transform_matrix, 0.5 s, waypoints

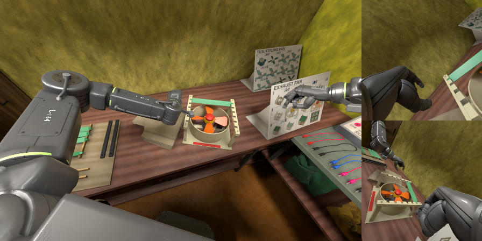R 580 -285 1082, 6 30 -95, 58 77 28, 0, tips 18 37 68, 15 40 104, 5 36 63, -8 34 56, -18 32 50. L 612 150 995, 55 9 -83, -81 -15 -56, 18, tips 13 -18 105, 13 -60 105, 6 -37 62, -9 -34 56, -18 -33 50. Base. Head 14 49. Camera 130 18 1414, 64 16 -75, 24 -97 0
right matrix: -0.815 0.577 0.055 0.580 0.565 0.769 0.300 -0.285 0.131 0.276 -0.952 1.082; gripper: 0.000; thumb: 0.018 0.037 0.068; index: 0.015 0.040 0.104; middle: 0.005 0.036 0.063; ring: -0.008 0.034 0.056; little: -0.018 0.032 0.050
left matrix: 0.170 -0.815 0.554 0.612 -0.985 -0.145 0.089 0.150 0.008 -0.561 -0.828 0.995; gripper: 0.018; thumb: 0.013 -0.018 0.105; index: 0.013 -0.060 0.105; middle: 0.006 -0.037 0.062; ring: -0.009 -0.034 0.056; little: -0.018 -0.033 0.050
base: 0.000 0.000 0.000
head: 0.247 0.850

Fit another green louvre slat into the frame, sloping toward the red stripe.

right matrix: -0.815 0.577 0.056 0.580 0.566 0.769 0.298 -0.285 0.129 0.274 -0.953 1.082; index: 0.015 0.039 0.105
left matrix: 0.242 -0.817 0.524 0.513 -0.970 -0.210 0.120 0.329 0.012 -0.538 -0.843 0.964; index: 0.013 -0.061 0.105
base: 0.000 0.000 0.001
